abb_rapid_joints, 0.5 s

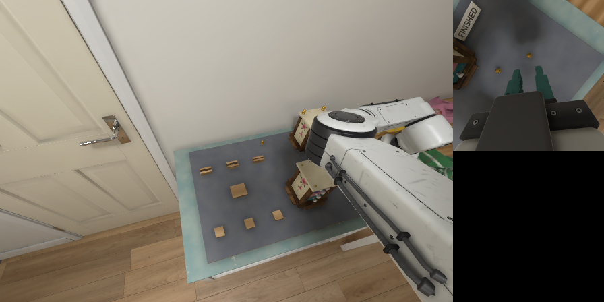R joints 7 68 93 75 -52 -61 -45, 741 -475 148, 30 -33 -89, -72 -70 2, 26. Torso joints 597. Base. Camera 514 176 680, 58 -15 -80, -26 -97 0
MoveAbsJ [7.0,68.4,93.3,75.1,-52.0,-60.8,-44.5], vmax, fine, tool0;
g_MoveTo 26.0;
Set_torso [596.6];
Set_base [0.0,0.0,0.0];

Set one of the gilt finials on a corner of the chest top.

MoveAbsJ [25.0,61.4,82.3,42.1,-48.8,-57.4,-45.5], vmax, fine, tool0;
Set_base [0.0,0.1,0.0];
